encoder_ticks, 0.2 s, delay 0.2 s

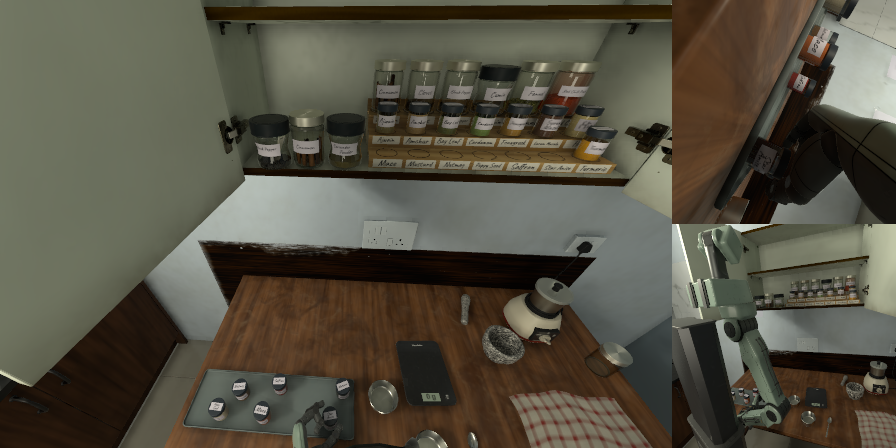R joints -96 -27 87 -84 -76 38, 314 151 64, 89 -37 -26, 38 92 1, 40, tips 19 16 149, 19 97 150, 8 52 89, -13 48 79. Torso joints 771. Base. Head 24 38. Camera 109 35 1004, 72 32 -62, 40 -92 0
952,1737,3036,1089,1181,2485,40,19,16,149,19,97,150,8,52,89,-13,48,79,771,0,0,2048,2319,2481

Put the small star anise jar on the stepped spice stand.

952,1736,3037,1090,1182,2484,24,19,24,149,19,86,150,8,52,89,-13,48,79,771,0,0,2048,2318,2481
